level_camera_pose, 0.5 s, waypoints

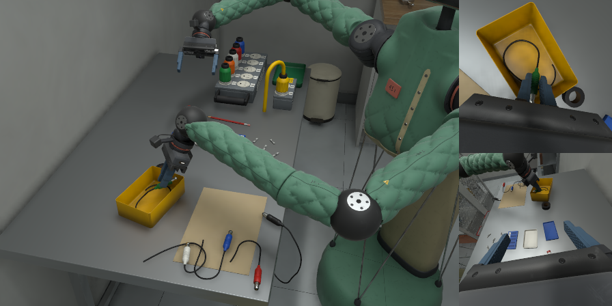R -109 686 1423, -10 51 -85, -100 -3 9, 110. L -189 846 1013, -43 89 -15, -33 0 94, 17. Camera 907, 0 59 81, 100 -1 0
R473671606490551415400497509110 L453712503457589485467500594017

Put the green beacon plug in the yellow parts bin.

R473671606490551415401497509110 L450719502457589488475500597000
